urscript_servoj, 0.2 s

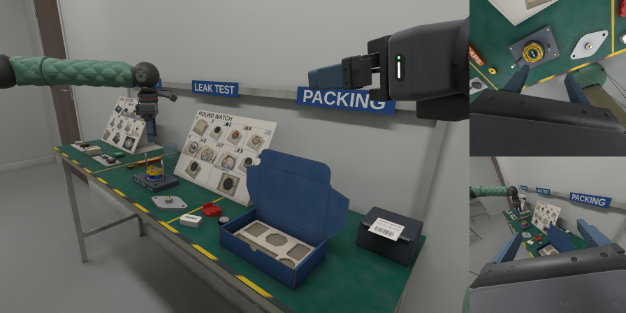R joints 29 35 34 125 -79 89 -22, 581 -451 437, 58 81 -11, 81 -56 15, 110. L joints 104 57 -101 110 -83 88 15, 736 303 205, 1 0 -100, -60 -80 -1, 72. Torso joints 601. Base. Camera 255 -555 438, 69 65 -31, 69 -73 1
servoj([0.4979, 0.6116, 0.5916, 2.1806, -1.3768, 1.5612, -0.3869]) # right
rq_move(0) # right
servoj([1.8223, 0.9889, -1.7587, 1.9124, -1.4485, 1.5318, 0.2655]) # left
rq_move(88) # left
set_torso([0.601])
set_base([0.000, 0.000, 0.0000])

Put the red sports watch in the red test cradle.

servoj([1.8003, 0.8813, -1.7380, 1.8688, -1.4430, 1.5327, 0.2335]) # left
set_base([0.000, 0.000, 0.0005])
